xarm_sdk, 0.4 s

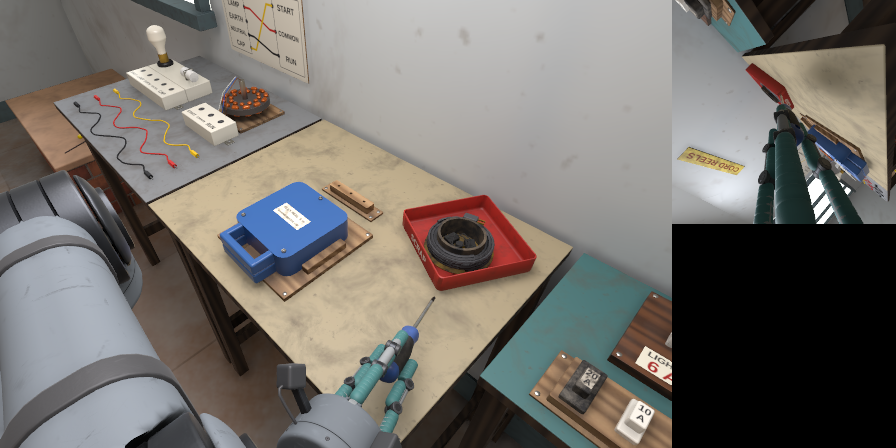R 385 -222 89, 94 -11 -31, -31 4 -95, 36. Base. Camera 106 -282 594, 65 33 -68, 42 -91 -4
arm.set_servo_cartesian([385.5, -222.3, 89.0, -108.0, 0.1, -96.7])
arm.set_gripper_position(237)
base.move(0.0, 0.0, 0.0)

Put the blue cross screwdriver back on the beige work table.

arm.set_servo_cartesian([383.9, -214.7, 36.7, -96.1, 0.3, -96.7])
arm.set_gripper_position(0)
